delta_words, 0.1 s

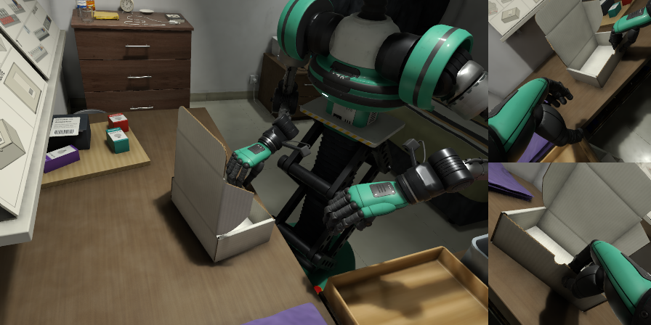R 50 584 732, -30 91 -27, -67 -41 -62, 0, tips 15 38 123, 18 51 125, 5 50 124, -13 48 121, -27 52 109. L 270 482 520, -16 98 9, 99 16 3, 57, tips 15 -11 124, 22 -84 126, 4 -83 126, -12 -83 121, -28 -85 109. Base. Camera 1402, 6 56 83, 99 -11 0

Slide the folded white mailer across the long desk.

R up 1 tipaway 0t501520491i502483492m500496498r501498499l500499500 L right 1 close 1t500500500i500500500m500499499r500500500l499500500 B504496508
